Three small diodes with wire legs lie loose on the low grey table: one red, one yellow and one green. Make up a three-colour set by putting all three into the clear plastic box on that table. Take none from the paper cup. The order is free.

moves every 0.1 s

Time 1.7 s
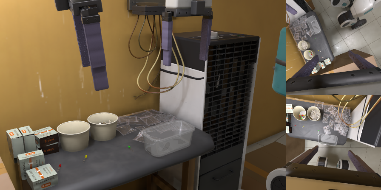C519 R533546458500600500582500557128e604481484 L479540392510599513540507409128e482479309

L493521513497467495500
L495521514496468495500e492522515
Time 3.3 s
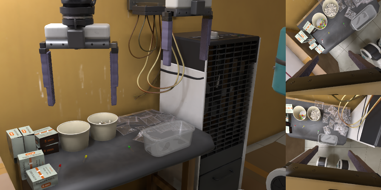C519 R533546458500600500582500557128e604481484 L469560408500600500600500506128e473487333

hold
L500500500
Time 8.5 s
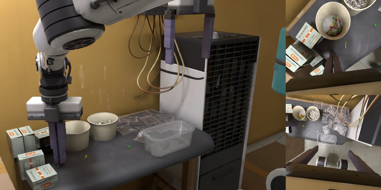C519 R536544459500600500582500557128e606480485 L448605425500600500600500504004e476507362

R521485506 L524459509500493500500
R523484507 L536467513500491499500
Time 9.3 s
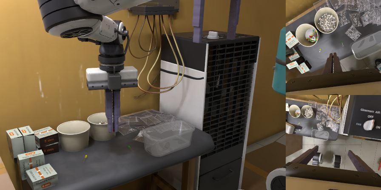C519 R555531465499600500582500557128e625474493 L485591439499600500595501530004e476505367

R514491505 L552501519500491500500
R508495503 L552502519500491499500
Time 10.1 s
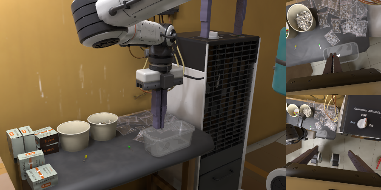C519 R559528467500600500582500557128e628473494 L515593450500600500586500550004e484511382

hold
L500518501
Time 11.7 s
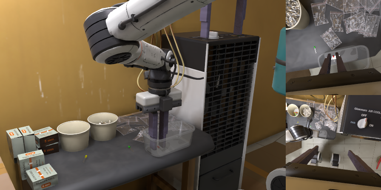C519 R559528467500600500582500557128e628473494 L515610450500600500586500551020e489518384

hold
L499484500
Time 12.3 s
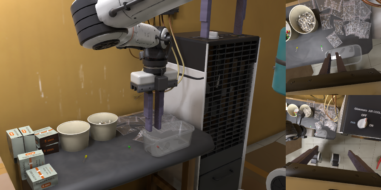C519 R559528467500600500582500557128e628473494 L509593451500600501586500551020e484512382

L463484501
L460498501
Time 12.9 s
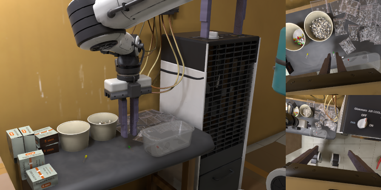C519 R559528467500600500582500557128e628473494 L493601451500600500586500551020e483512380

L501525500
L500512500
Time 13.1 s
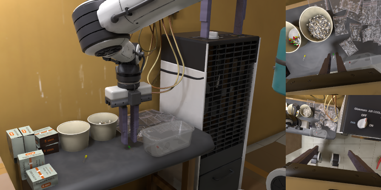C519 R559528467500600500582500557128e628473494 L493607451500600500586500551020e485514381

L500504500
hold
hold
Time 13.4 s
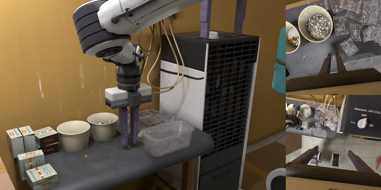C519 R559528467500600500582500557128e628473494 L493607451500600500586500551020e485515381

L499505501500502500500
L499509502500503500500
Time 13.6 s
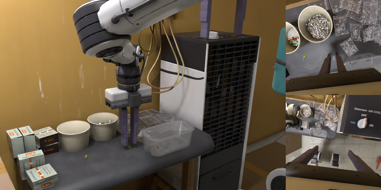C519 R559528467500600500582500557128e628473494 L493608451500600500587500550020e486515381

L500509501
L500506501
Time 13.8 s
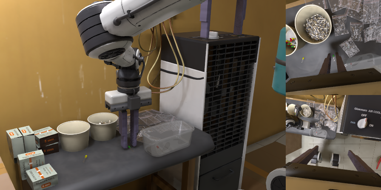C519 R559528467500600500582500557128e628473494 L493610452500600500587500549020e486516382

L500503500
hold
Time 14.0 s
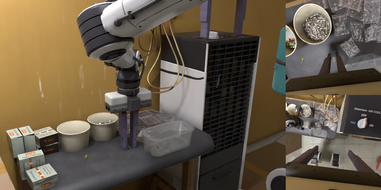C519 R559528467500600500582500557128e628473494 L493611452500600500587500548020e487516382

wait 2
L500500500500500500480
hold
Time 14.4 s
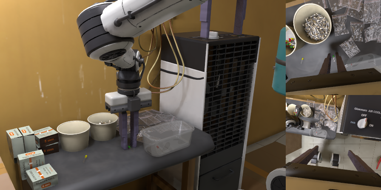C519 R559528467500600500582500557128e628473494 L493611452500600500587500549020e487516382

hold
hold
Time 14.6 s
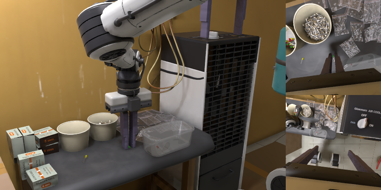C519 R559528467500600500582500557128e628473494 L493611452500600500587500549012e487516382

hold
hold
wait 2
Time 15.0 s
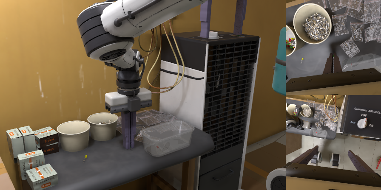C519 R559528467500600500582500557128e628473494 L493611452500600500587500549004e487516382

L500487500
L501473500
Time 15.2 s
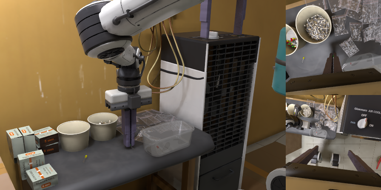C519 R559528467500600500582500557128e628474494 L493607452499600500587500549004e486515381

L504461501
L512458501
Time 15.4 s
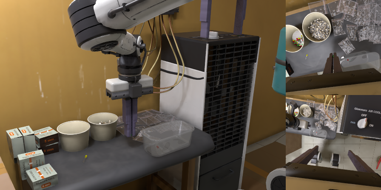C519 R559528467500600500582500557128e628473494 L493601452499600501587500548004e484512380

L527467502
L540481504
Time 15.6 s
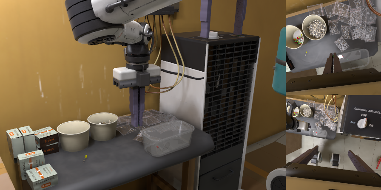C519 R559528467500600500582500557128e628473494 L501592453500600501587500549004e482509380

L548493505
L548500505e512504519
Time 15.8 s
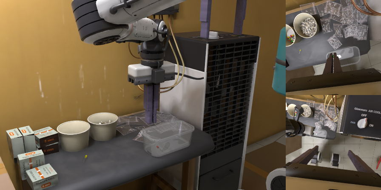C519 R559528467500600500582500557128e628474494 L512591454499600500587500549004e484510384

L538506503e511504515
L524507503
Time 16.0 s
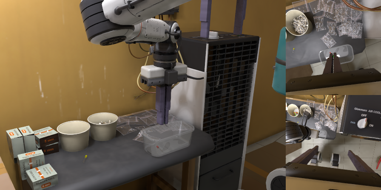C519 R559528467500600500582500557128e628473494 L519592454499600500587501549004e487511387

L512506501
hold
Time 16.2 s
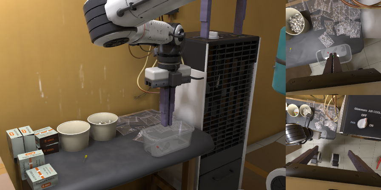C519 R559528467500600500582500557128e628473494 L521593455500600500587500549004e488512389

L500500500
hold
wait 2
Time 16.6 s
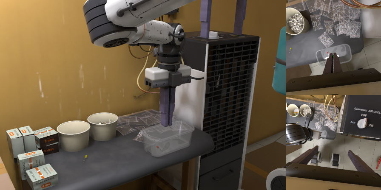C519 R559528467500600500582500557128e628473494 L521593455500600500587500548004e488512388

L499518500
L498535500
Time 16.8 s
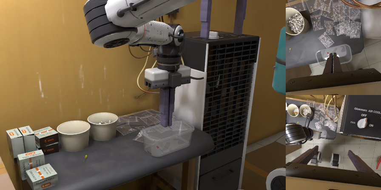C519 R559528467500600500582500557128e628473494 L520596455500600500587500549004e489513389

L499537499
L499528500
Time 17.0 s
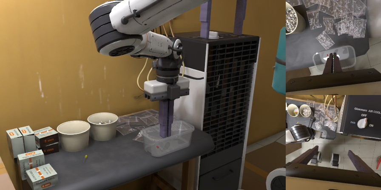C519 R559528467500600500582500557128e628473494 L520604454500600499587500549004e491516389

L500519500
L500510501
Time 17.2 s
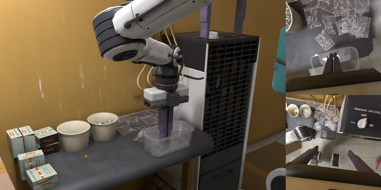C519 R559528467500600500582500557128e628473494 L520609454500600500587500549004e492518389

L500504500
L500501500
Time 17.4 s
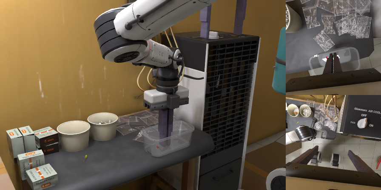C519 R559528467500600500582500557128e628473494 L520610455500600500587500548004e493519389

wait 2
L500500500500500500516
hold
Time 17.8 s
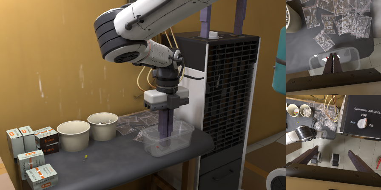C519 R559528467500600500582500557128e628473494 L520610455500600500587500548004e493519389

hold
hold
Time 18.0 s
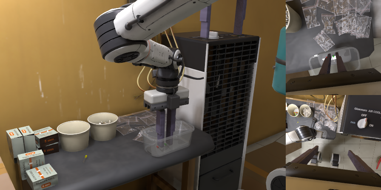C519 R559528467500600500582500557128e628473494 L520610455500600500587500548020e493519389

hold
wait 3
L499482500
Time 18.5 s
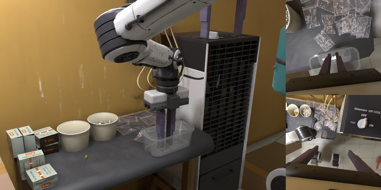C519 R559528467500600500582500557128e628473494 L520610455500600500587500548020e493519389

L496464499500501500500
L486458496500505500500
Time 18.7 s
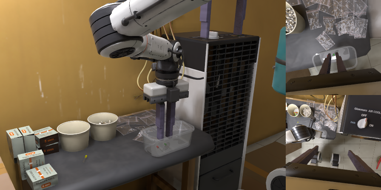C519 R559528467500600500582500557128e628473494 L520602454500600500588500548020e490515388

L474462492500509500500
L463474488500510500500
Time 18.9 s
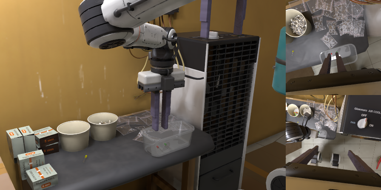C519 R559528467500600500582500557128e628473494 L514594453499600501591500542020e485511385

L455488485499511500500
L451497485499511500500
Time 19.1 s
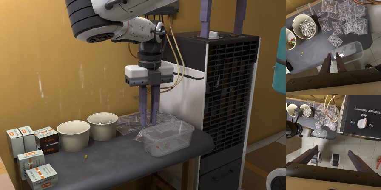C519 R559528467500600500582500557128e628473494 L505591449499600500594500535020e482508379

L449499485500511500500
L449500484500510500500
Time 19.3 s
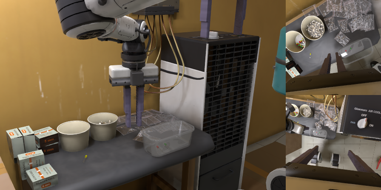C519 R559528467500600500582500557128e628473494 L494591446500600500596500527020e479506374

L450502484500510500500
L451506485499511500500
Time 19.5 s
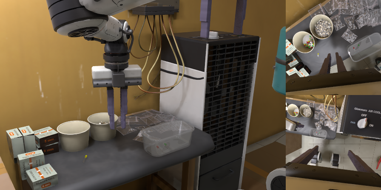C519 R559528467500600500582500557128e628473494 L483591443500600500598500520020e477504370

L452512486500511500500
L459524487500511500500
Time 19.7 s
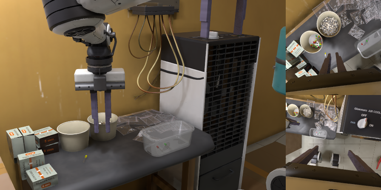C519 R559528467500600500582500557128e628473494 L475592440500600500599500513020e476504367

L468533490500511501500
L482532495500511501500
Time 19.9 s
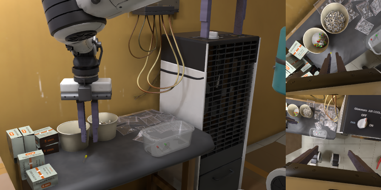C519 R559528467500600500582500557128e628473494 L465600437500600500600500503020e477507368

L493525498500511501500
L499514500
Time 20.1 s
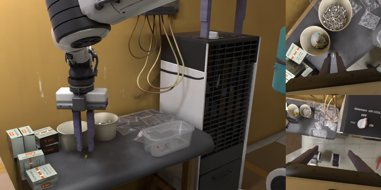C519 R559528467500600500582500557128e628473494 L463606437500600500600500495020e478509369

L500505500
hold
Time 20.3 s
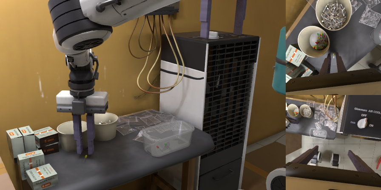C519 R559528467500600500582500557128e628473494 L463607436500600500600500493020e479510370

hold
L500505501500502500500
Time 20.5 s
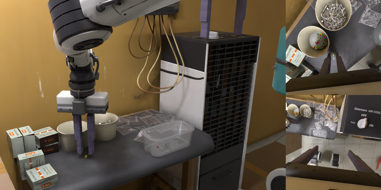C519 R559528467500600500582500557128e628473494 L463607437500600500600500493020e479510369

L500509502500503500500
L500509501500502500500
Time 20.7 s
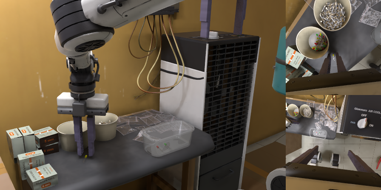C519 R559528467500600500582500557128e628473494 L463609437500600500600500492020e479511371

L499506500
L500503500
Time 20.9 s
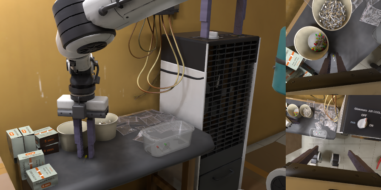C519 R559528467500600500582500557128e628473494 L463610437500600500600500491020e480511371

hold
hold
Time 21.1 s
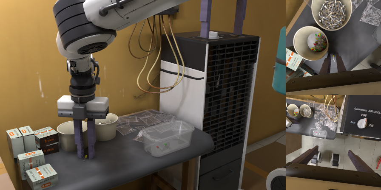C519 R559528467500600500582500557128e628473494 L463611437500600500600500490020e480511371

hold
L500500500500500500480
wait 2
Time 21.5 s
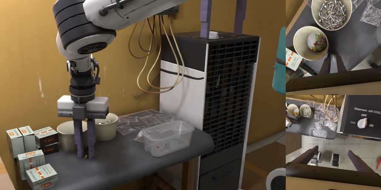C519 R559528467500600500582500557128e628473494 L463611437500600500600500490014e480511371

hold
hold
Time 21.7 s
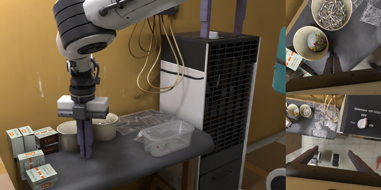C519 R559528467500600500582500557128e628473494 L463611437500600500600500490004e480511371

hold
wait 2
L500487500
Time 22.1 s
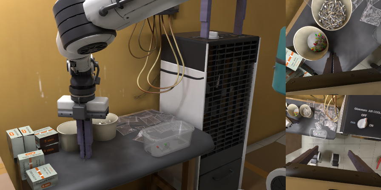C519 R559528467500600500582500557128e628473494 L463610437500600500600500490004e480511371

L503472501500499500500
L512462504500495500500
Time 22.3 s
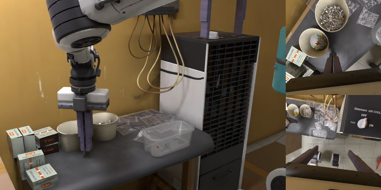C519 R559528467500600500582500557128e628473494 L463605437499600500600501491004e478509369

L523461508500491500500
L534469511500489499500
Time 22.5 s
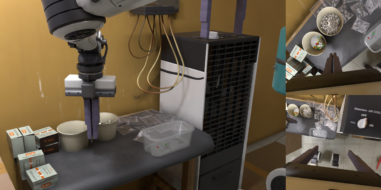C519 R559528467500600500582500557128e628473494 L468596439499600501600501498004e477505367

L543479514499488499500
L548490516499488499500
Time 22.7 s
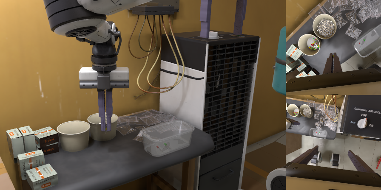C519 R559528467500600500582500557128e628473494 L480591443499600500600501509004e477504369

L550496517500488500500e507503521
L551500517500488500500e509504522
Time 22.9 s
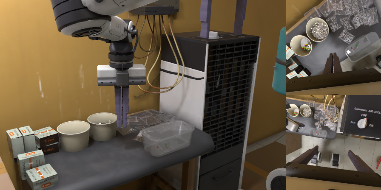C519 R559528467500600500582500557128e628473494 L488591446499600500599501515004e478505373

L550500517500488500500
L550501517500488499500
